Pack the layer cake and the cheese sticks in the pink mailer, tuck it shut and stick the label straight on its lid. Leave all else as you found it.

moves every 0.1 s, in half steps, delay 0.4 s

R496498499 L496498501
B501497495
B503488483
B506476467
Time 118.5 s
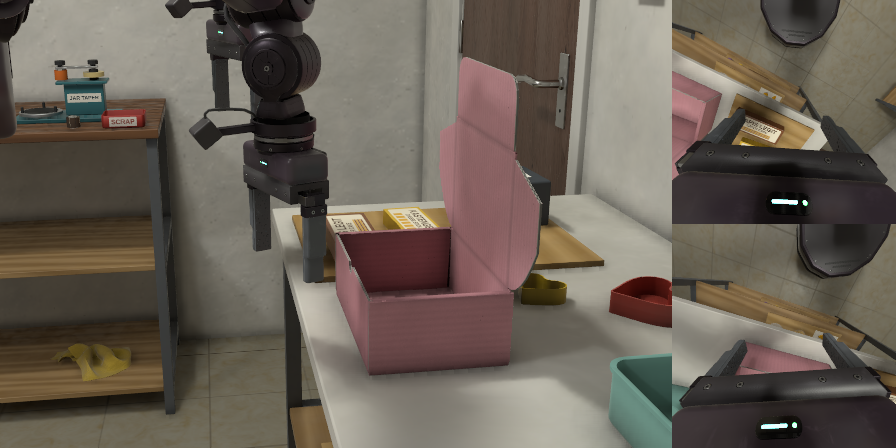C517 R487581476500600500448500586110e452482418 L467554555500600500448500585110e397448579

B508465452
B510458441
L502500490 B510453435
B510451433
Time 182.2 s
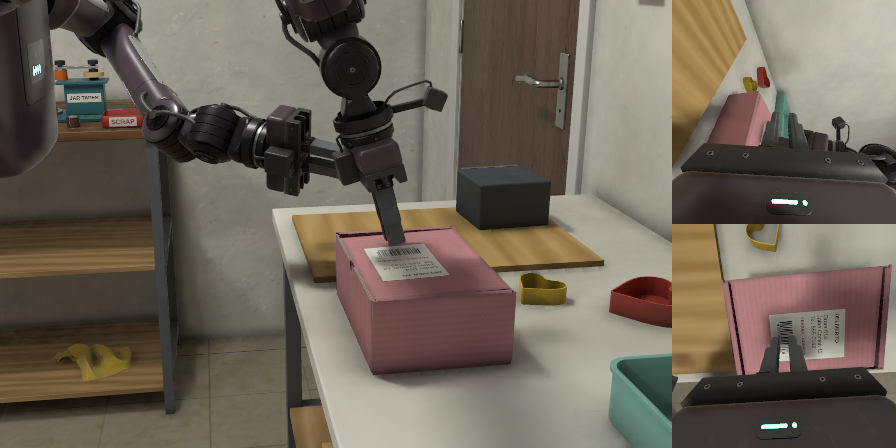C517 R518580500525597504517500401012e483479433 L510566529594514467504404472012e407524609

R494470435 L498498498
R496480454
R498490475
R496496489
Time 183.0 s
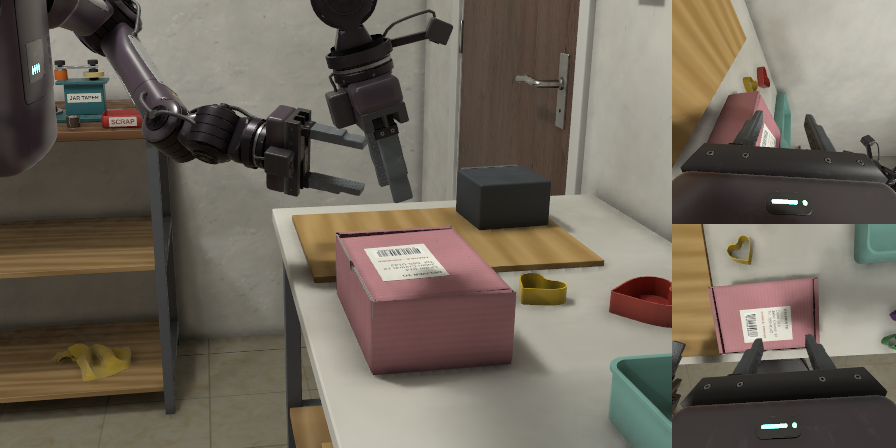C517 R517561480526596504517500401060e476467411 L510566529594514467505404472060e407524609

hold
hold
hold
hold
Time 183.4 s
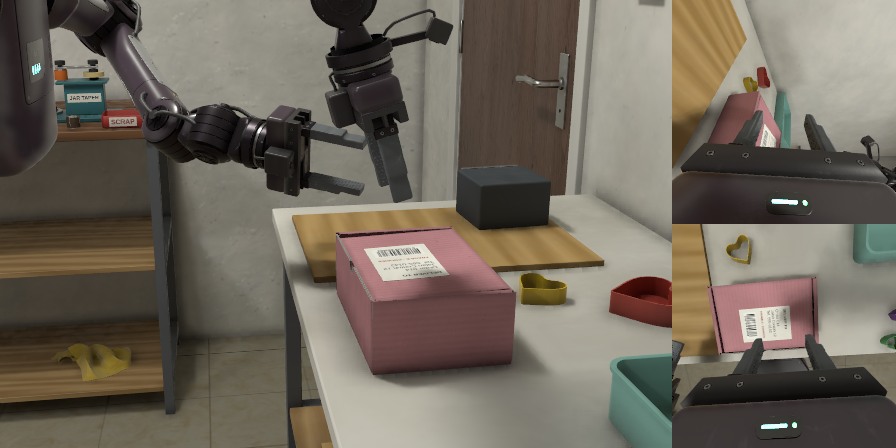C517 R517561480526596504517500401060e476467411 L510566529594514467505404472060e407524609

hold
hold
hold
hold
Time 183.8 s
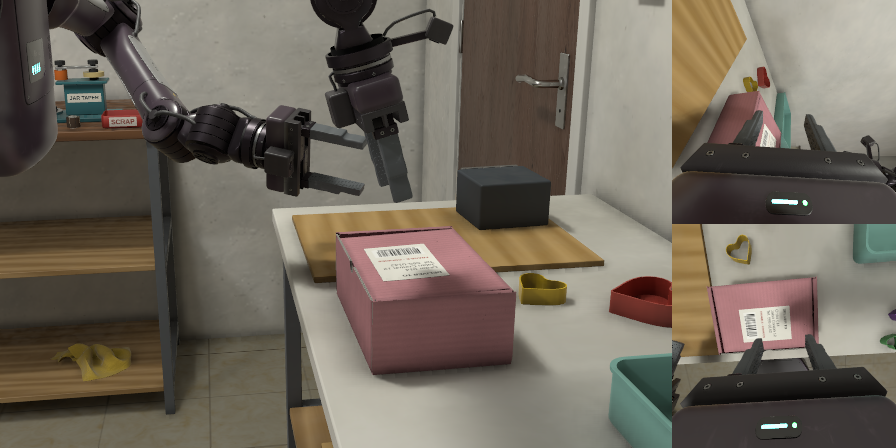C517 R517561480526596504517499401060e476467411 L510566529594514467505404472060e407524609

done
